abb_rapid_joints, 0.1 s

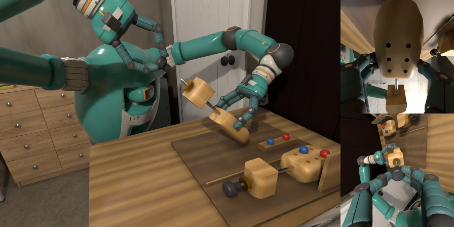R joints 124 99 -61 117 -52 65 -4, 460 -168 1120, 31 63 -72, -43 -58 -69, 18, tips 0 -18 144, 12 16 146, -12 18 146. L joints 124 53 -97 73 -24 69 2, 544 9 929, -32 -67 -67, 90 -44 1, 75, tips 0 47 145, 12 -47 146, -12 -43 146. Torso joints 371. Base. Camera 789 -464 1160, -66 65 -37, 72 69 -8
T_ROB_R: MoveAbsJ [123.8,99.2,-61.3,116.9,-51.8,65.4,-3.7], vmax, fine, tool0;
T_ROB_R: g_MoveTo 18.3;
T_ROB_R: Set_thumb [0.0,-18.4,144.4];
T_ROB_R: Set_index [11.5,16.3,145.7];
T_ROB_R: Set_middle [-11.5,17.7,146.1];
T_ROB_L: MoveAbsJ [123.7,53.2,-96.8,73.3,-23.7,68.8,2.4], vmax, fine, tool0;
T_ROB_L: g_MoveTo 74.8;
T_ROB_L: Set_thumb [0.0,47.0,145.4];
T_ROB_L: Set_index [11.5,-46.6,145.9];
T_ROB_L: Set_middle [-11.5,-43.3,146.4];
Set_torso [370.9];
Set_base [0.0,0.0,0.0];

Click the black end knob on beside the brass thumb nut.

T_ROB_R: MoveAbsJ [123.4,98.8,-60.9,117.0,-52.3,65.2,-7.6], vmax, fine, tool0;
T_ROB_R: g_MoveTo 3.5;
T_ROB_R: Set_thumb [0.0,10.0,129.7];
T_ROB_R: Set_index [11.5,-4.7,135.8];
T_ROB_R: Set_middle [-11.5,-7.3,135.0];
T_ROB_L: MoveAbsJ [123.5,53.3,-96.7,73.2,-23.8,68.9,2.0], vmax, fine, tool0;
T_ROB_L: g_MoveTo 60.2;
T_ROB_L: Set_thumb [0.0,2.4,134.6];
T_ROB_L: Set_index [11.5,-12.2,139.4];
T_ROB_L: Set_middle [-11.5,-8.0,136.7];
Set_base [-0.1,0.0,0.0];
